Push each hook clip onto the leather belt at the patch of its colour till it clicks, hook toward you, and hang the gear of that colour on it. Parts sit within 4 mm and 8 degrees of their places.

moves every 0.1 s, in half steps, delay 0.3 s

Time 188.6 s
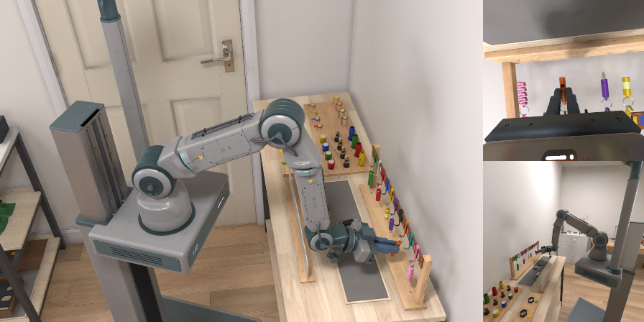C539 R583786488594535503497500600011e507680501

R500498500
R486490498
R462476497
R449468502513506506500
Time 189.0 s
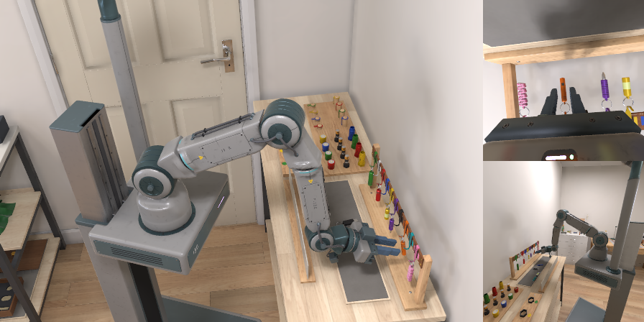C539 R583786489593536503497499600024e507680501

R454474514538516517500
R465490524559526528503
R474508529570534533500
R478518529574540536500
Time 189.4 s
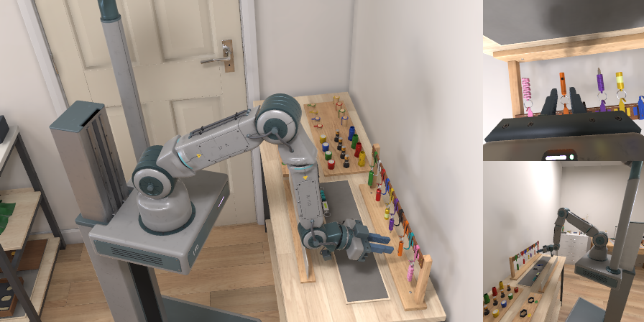C539 R577782489593537503498496600024e504674500

R480522530574544538500
R480522530570548539500
R480520530568552539500
R480520532564558538504
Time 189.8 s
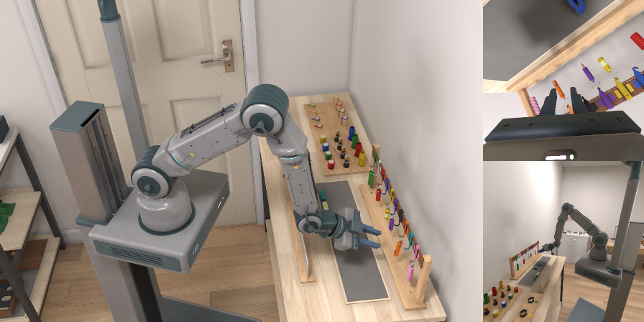C539 R570783495582557504531449581027e495665492

R478520531560562538500
R476520531555564539500
R476520531553566539500
R476520531548570538500
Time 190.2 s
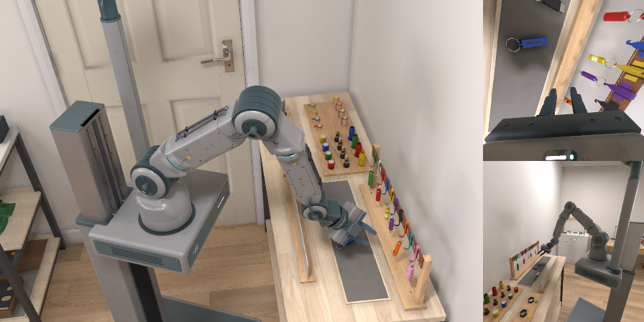C539 R566787501566575506570435531031e492663488

R478520531543572540500
R478518531539574541500
R476518529535576541500
R478516529527576540500e519502607
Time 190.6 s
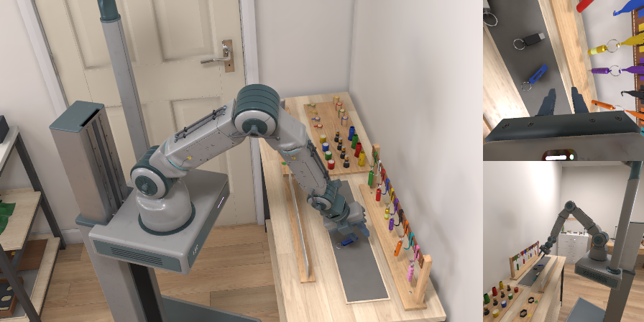C539 R561792507547588508585457470031e494662494

R480514530521572537500e517510605
R483510520513552528500e512512578
R491506509506526513500e505506539
Re502502512
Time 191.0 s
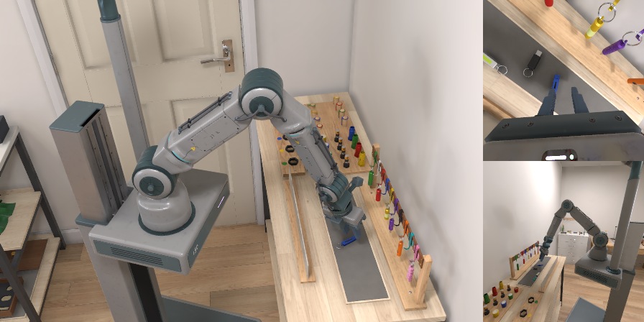C539 R557795513528595510567488426031e497662509

hold
R500500500
hold
hold
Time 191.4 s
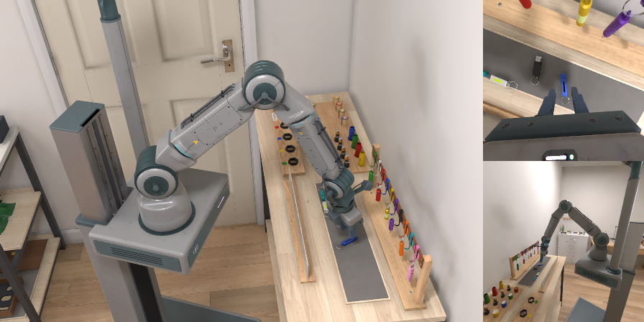C539 R555796516519598511548500412031e498663519

hold
hold
R502522500498500502500
R504542501
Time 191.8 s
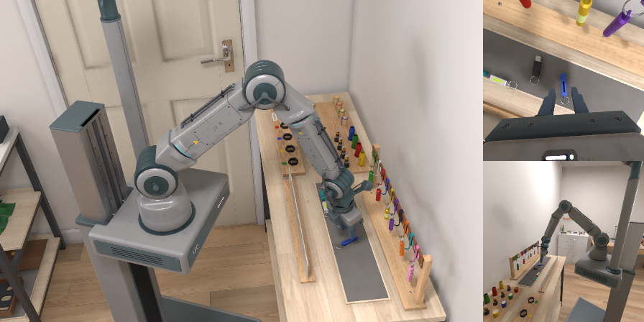C539 R555796516519598511548500412031e498663519

R506550501
R504540501
R500522500
R500508500
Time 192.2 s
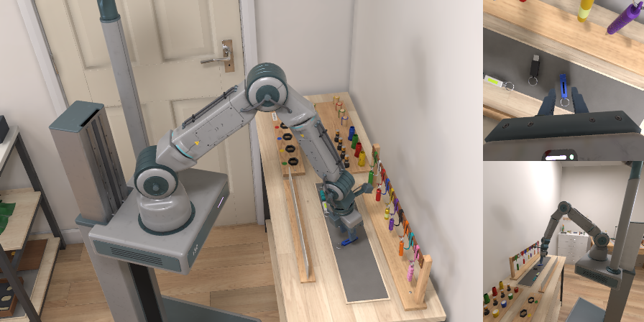C539 R556802516518598510548500412031e502668519

hold
hold
R500498500500502500469
hold
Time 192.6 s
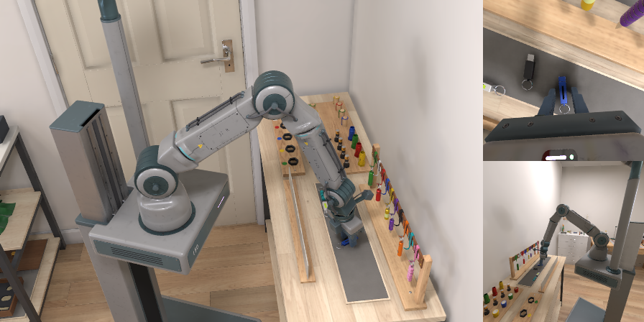C539 R556806516518598510548500412031e504671518

R500500500
hold
hold
hold
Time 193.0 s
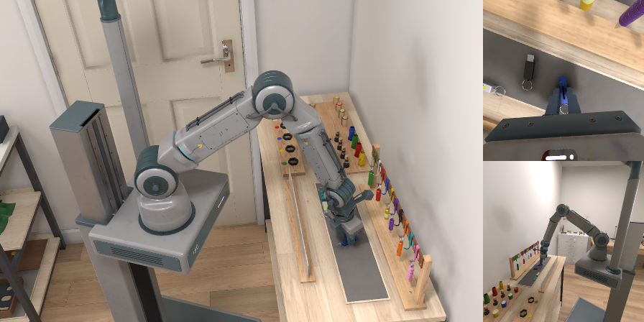C539 R556806516518598509547500412013e503671519

hold
R502474502499492496500
R503450504495480491500
R507446507489456478500
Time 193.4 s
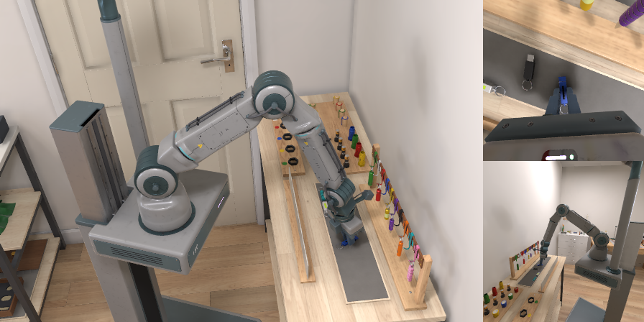C539 R556806516518598509547500412013e503671519

R512460514480436469500
R516472514475426462500
R516476518471426462500
R516478516465426461500
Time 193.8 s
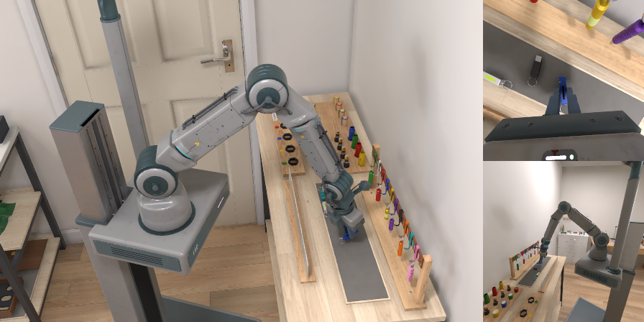C539 R557798517526596509565489425013e498663514

R516478518460428463500e495494493
R516478518458432462500e498494518
R514478518454434464500e500496532
R514478518450436463500e502498547
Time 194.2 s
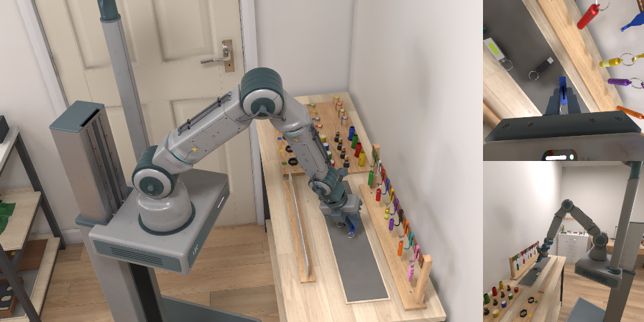C539 R560793520545589507585460466013e496661506

R514478518446440465500e503500559
R514478518444444465500e503504569
R512478518440446464500e505510573
R512478516436448464500
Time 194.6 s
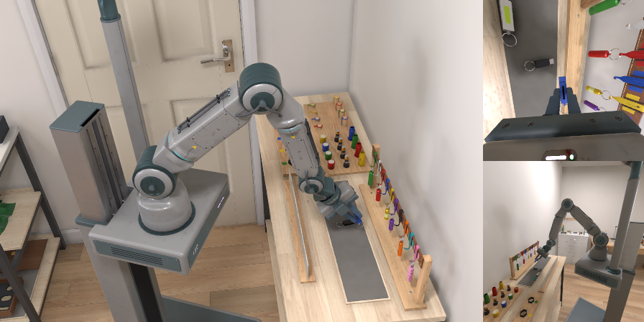C539 R564788524566575506570436531013e496661515

R512476516434452465500
R514476516432458465500
R512476516430462465500
R510478515432468467500
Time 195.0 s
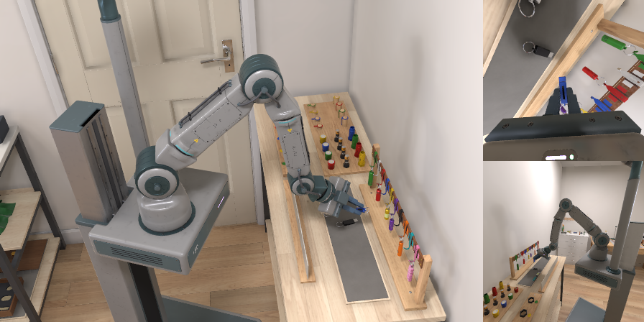C539 R567783528581559505533448579013e497663530

R508482513441474472500
R505488509464486483500
R504496502487494494500
R500500498
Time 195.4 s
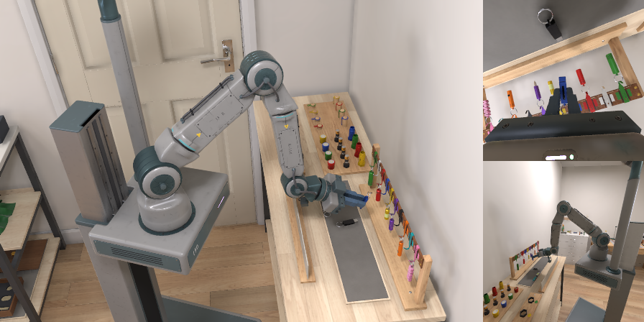C539 R569778531591541503501489599013e497669545

hold
R502502500
R518512500
R534524500
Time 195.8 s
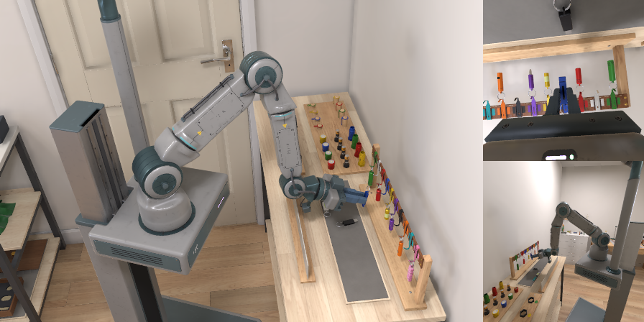C539 R570777532593537503496500600013e497670547

R542526499
R540522499500502500500e515528506
R536514501
R530508502
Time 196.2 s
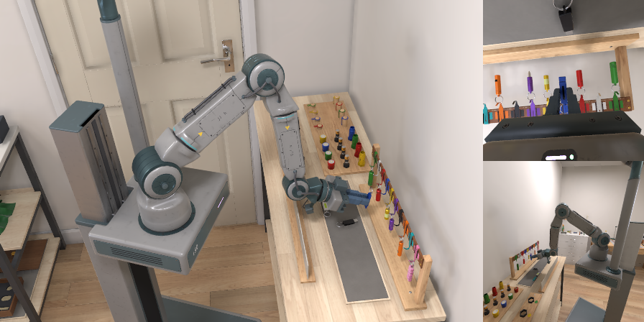C539 R574781532593537503496500600013e500675547

R518506500
R506508499
R500514500
R500516500
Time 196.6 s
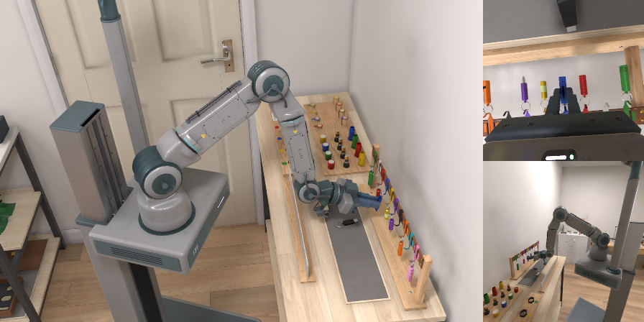C539 R582783532593537503497500600013e502678547

R500510500
R500504500500500502500
hold
hold
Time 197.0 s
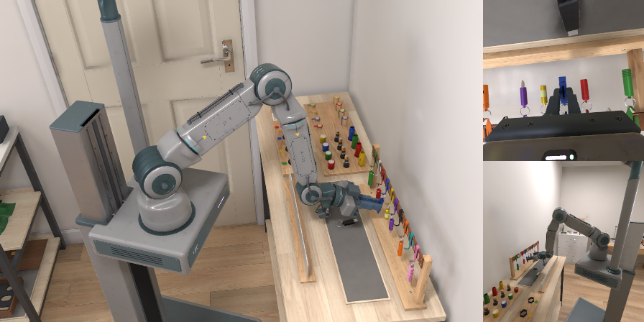C539 R582786532593537503497500600013e503680547

R500504500500500502513
hold
hold
R498500500
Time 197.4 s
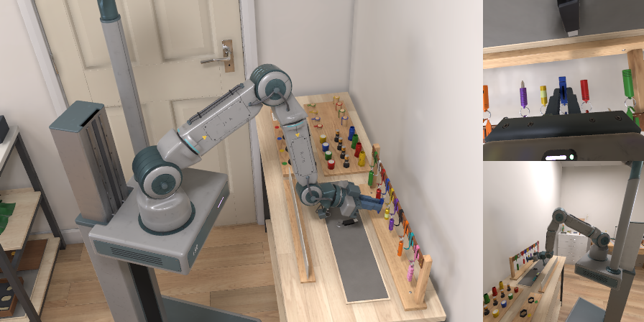C539 R582786532593537503497500600013e503680547

R494496499
R476486499
R456474500504500502500
R447472507517506512500
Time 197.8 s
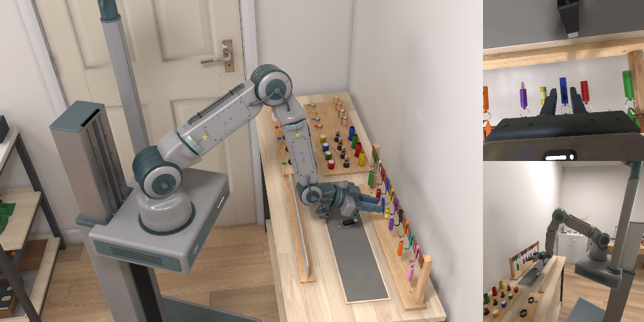C539 R582786532593538503497500600026e503680547

R452480514531514524500
R459498521542522538500
R462516525549528545500
R464524528548532547500
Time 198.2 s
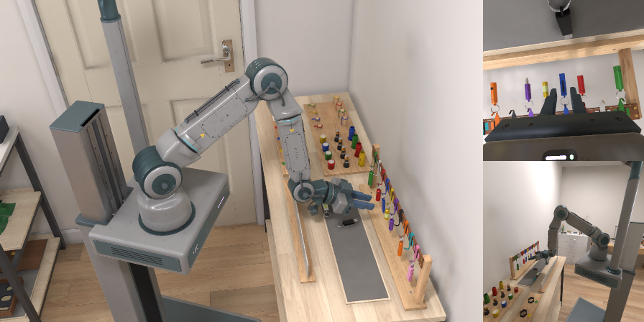C539 R573782533590543503500492600026e498670544

R464526528546536548503
R464524530544540548500
R464524528540544548500
R462524527536546549500
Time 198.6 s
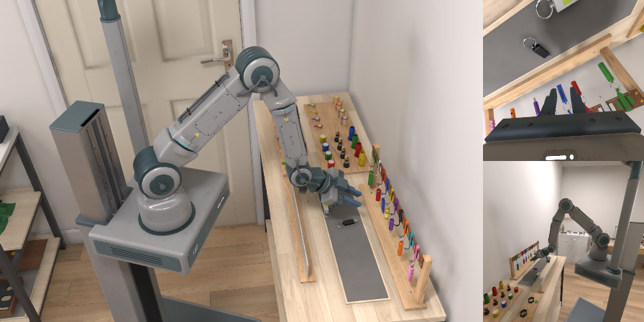C539 R565785538574567504528464589027e494661535

R460524529534548549500
R460522529530550548500
R460522527524552549500
R460522529518554551500e498518562
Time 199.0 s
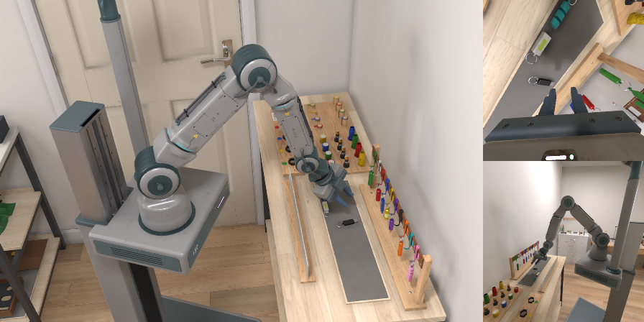C539 R559789543553585506562457566029e493659532

R460520529514556550500e502526563
R463518523510552546500e503528555
R469514520505544537500e505528543
R480508514503526523500e505518525
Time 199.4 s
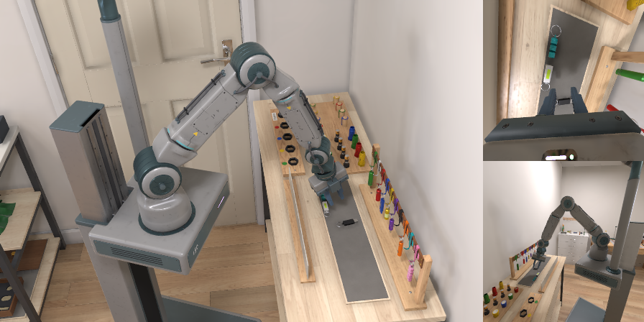C539 R550794550520598508595479524029e492662543

Re503506508
hold
hold
R498522498498496500500
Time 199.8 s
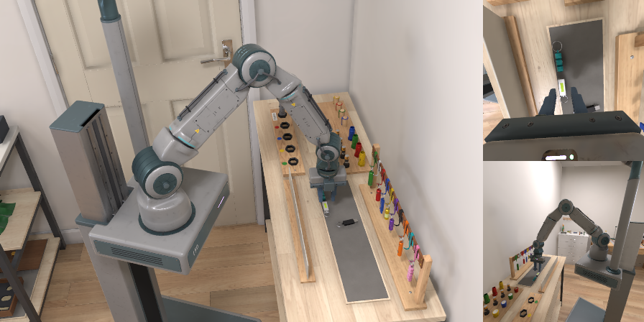C539 R545797554501600510600500497029e493666549

R498542498
R500548498498496502500
R500538500
R500522500
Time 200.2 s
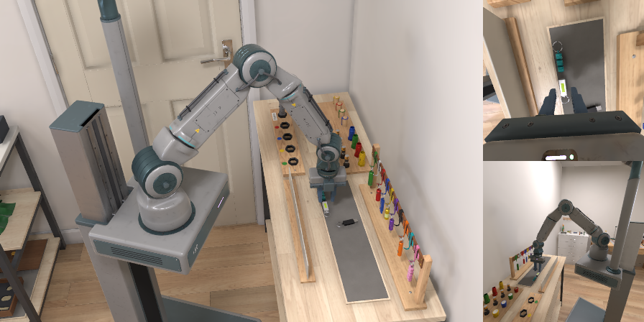C539 R544800554500600509600500499029e495668549

hold
hold
R500500498500500500471
hold
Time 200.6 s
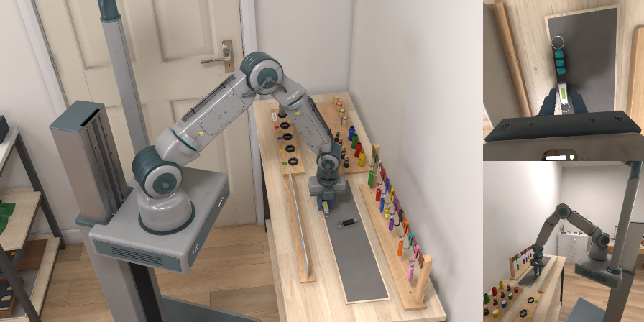C539 R545806554499600508600501500029e498672550

hold
hold
hold
hold
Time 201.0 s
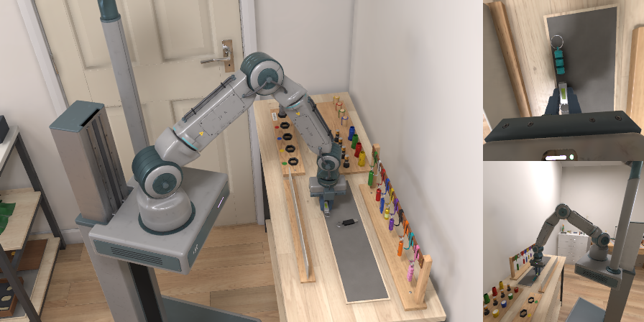C539 R545806554500600508600500500014e498672549

R502472500499494494500
R508448501498484486500
R520442501496466469500
R530458500493450457500
R536468499486442450500
R536470499481442447500
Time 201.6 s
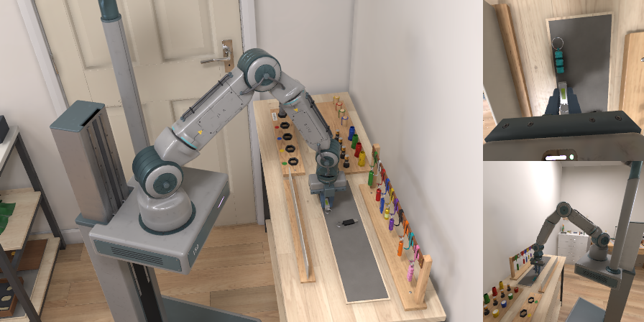C539 R546800554506600508599493508014e493665548

R536470501477444447500
R536470501472446448500
R536470501466448449500
R534470502462450449500
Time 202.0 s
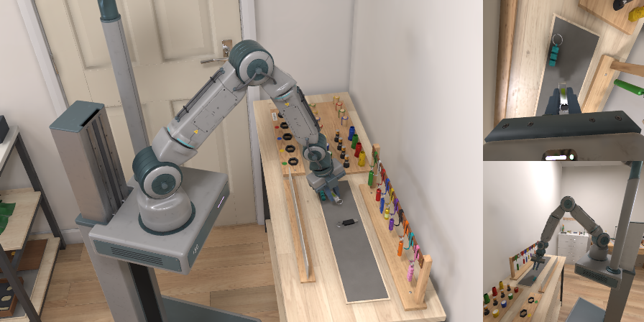C539 R553793554538592506580464548014e490660542

R532468502458454448500
R532468500454458448500
R532468500450462447500
R530468500448468449500e487550585
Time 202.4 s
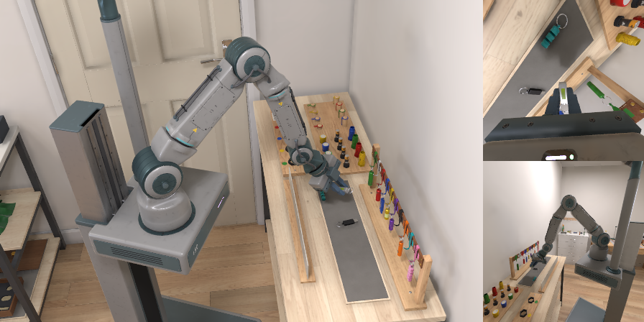C539 R560786554566575505540459582014e488661550

R528468500452474453500e486554579
R522472501457480460500
R514484500473490476500
R506494499491496491500
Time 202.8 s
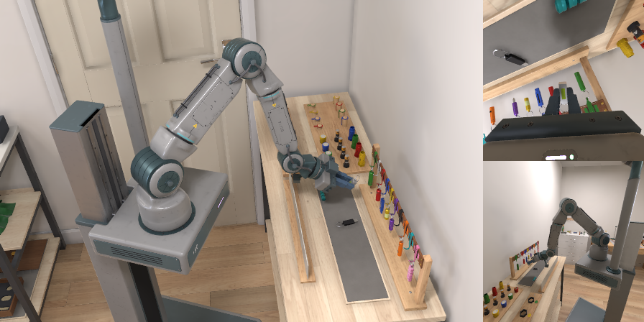C539 R567780554588548503505485599014e485670566

R500498498500500498500
hold
hold
R518512502
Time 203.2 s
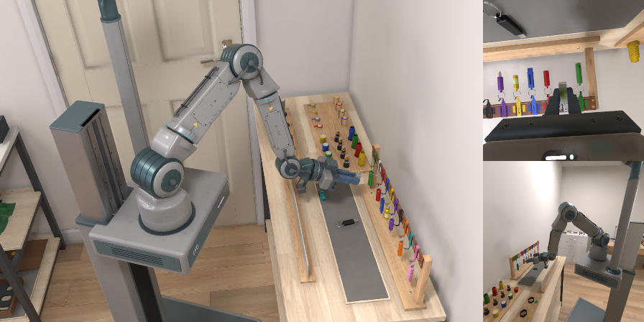C539 R569777554593535503497501600014e485674571

R536522503502500502500
R544526502
R542520501
R536514501
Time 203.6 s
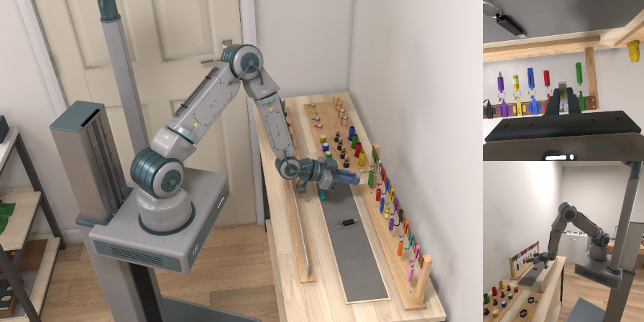C539 R570777554594535503497500600014e485675571

R530508500
R518506498
R506508501
R500512500
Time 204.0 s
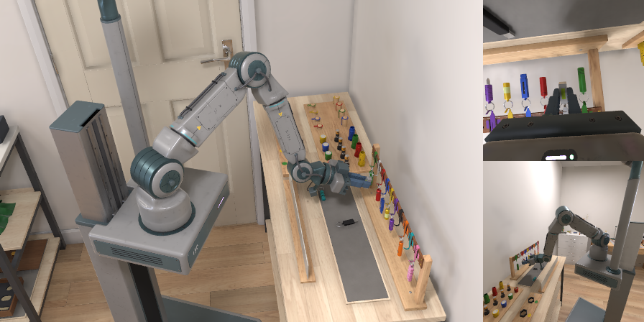C539 R580782554593536503497500600014e491681569

R500516500
hold
hold
hold
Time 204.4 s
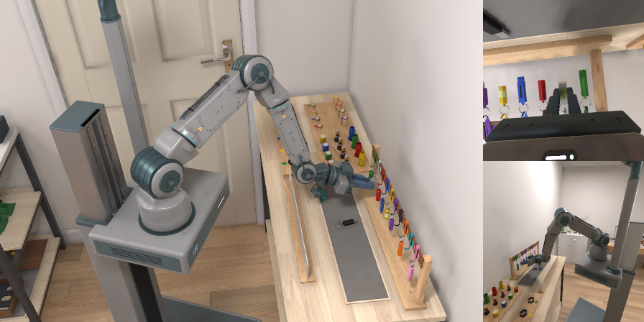C539 R581784554593536503497500600014e492683570

R500500500500500500500
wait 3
R500500500500500500513
hold
hold
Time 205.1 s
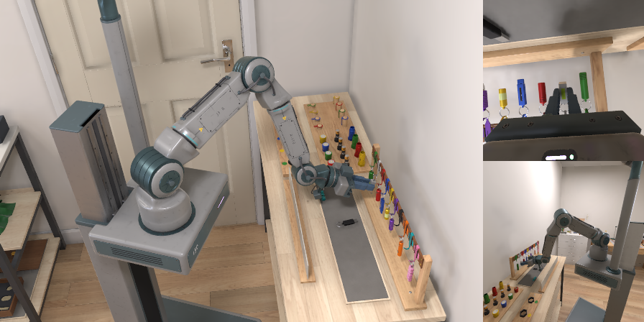C539 R582785554593536503497500600014e492684570

hold
hold
R484486498500500502500
R464470497
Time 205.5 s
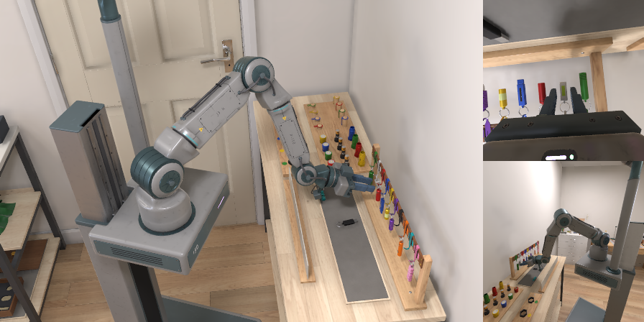C539 R582785554593536503497500600027e492684570

R454456500491496507500
R459456507478490515500
R464480512462484527500
R464512516451476538500
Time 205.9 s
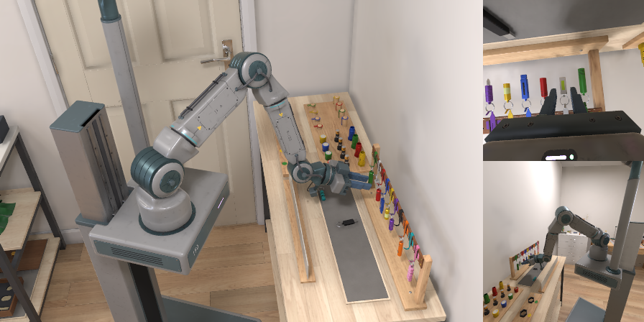C539 R576780554593538503496502600027e488677570

R461532519446470543500
R461534519448466546500
R461532519452462544500
R459532519454458546500
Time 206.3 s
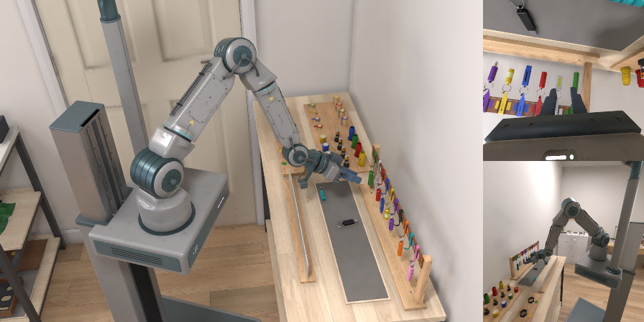C539 R569779557582557502480526595027e481669570

R459530519458454547500
R460528517462452548500
R460528515466450546500
R460528517470446547500
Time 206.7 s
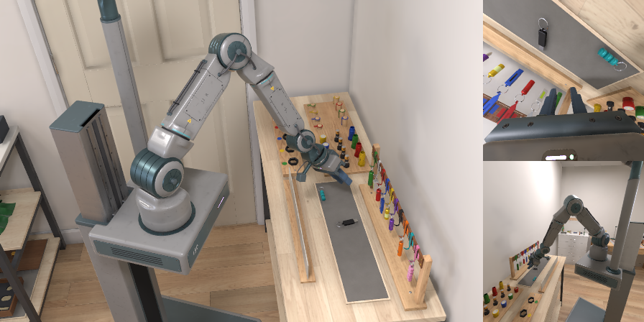C539 R560787562556583498440543567027e478664568

R457526519476444549500
R460522517481444550500
R462520515486448547500
R464520516491454541500
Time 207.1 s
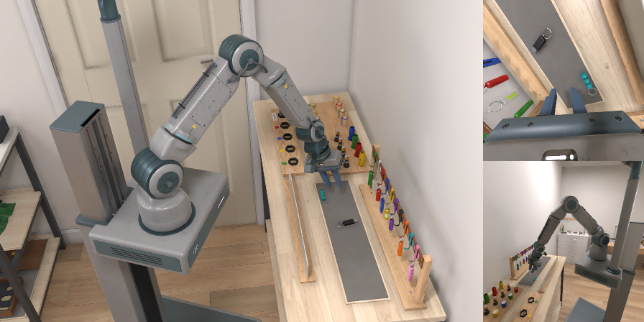C539 R551793566527596494408527530027e488663553

R476514511496470528500
R489506505
hold
hold
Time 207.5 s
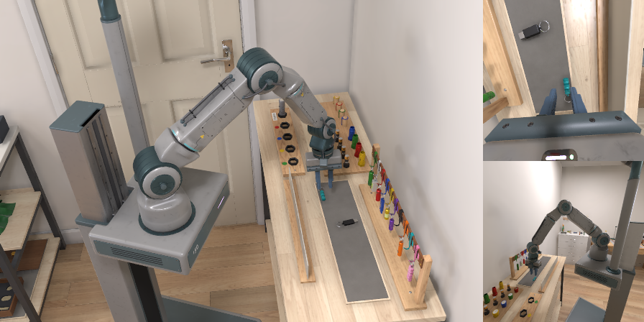C539 R545796569501600491400501497027e498669543

hold
hold
hold
hold
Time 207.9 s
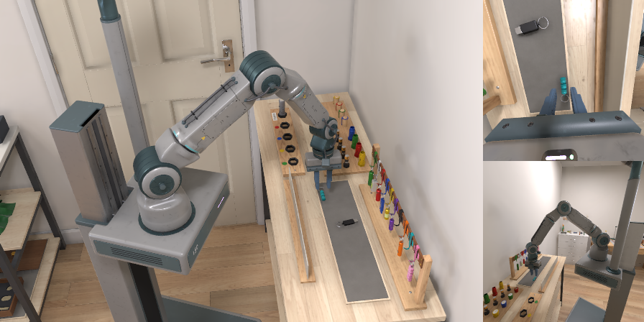C539 R544796569500600491400500497027e498669543

hold
R500522498498500500500
R500542498
R500550498
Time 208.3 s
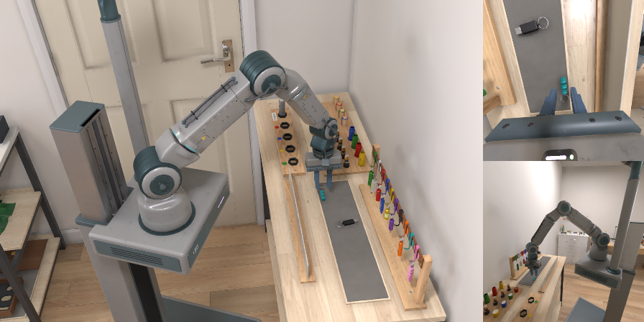C539 R544796569500600491400500497027e498669543

R500540498
R500524498
R500508500
hold
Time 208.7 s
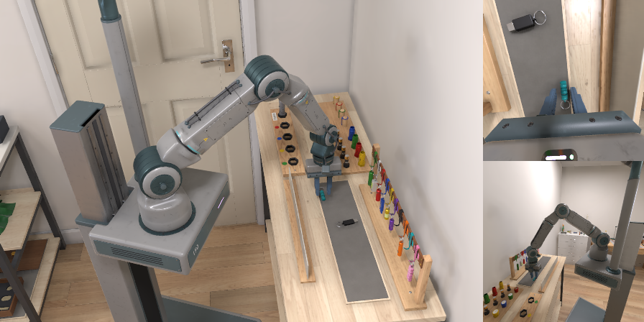C539 R544805568500600490400500497027e501675545

R498498500500500500473
hold
R500500500
hold
